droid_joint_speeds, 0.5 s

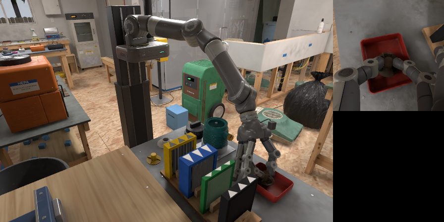R joints -19 90 -42 47 32 18 102, 945 -44 48, 62 -27 -74, -35 -93 4, 14, tips 0 -20 175, 30 98 175, 0 18 176, -30 102 174. Torso joints 906. Camera 1156 -592 536, -73 52 -45, 59 80 -4

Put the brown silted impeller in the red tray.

[0.01, 0.05, -0.03, -0.06, 0.00, 0.01, 0.03, 0.89, 0.000, -0.057, 0.025, 0.000, 0.000, 0.000, 0.000, 0.079, 0.042, 0.000, -0.010, 0.009, 0.000]
